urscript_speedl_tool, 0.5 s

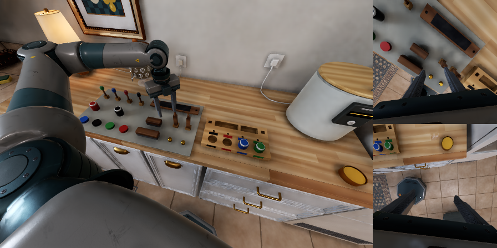R 525 284 -16, 0 100 0, 87 0 -50, 128. L -91 452 459, 1 100 0, 87 -1 50, 62. Base. Head 30 50. Camera 1510, 0 77 64, 100 0 0

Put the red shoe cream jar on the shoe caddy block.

speedl(in_tool([0.000, -0.001, 0.000, 0.00, 0.00, 0.00]), a=5) # right
rq_move(0) # right
speedl(in_tool([0.177, -0.156, 0.017, 0.00, 0.00, 0.00]), a=5) # left
rq_move(132) # left
set_base([0.000, 0.000, 0.000])
set_head([0.00, 0.00])
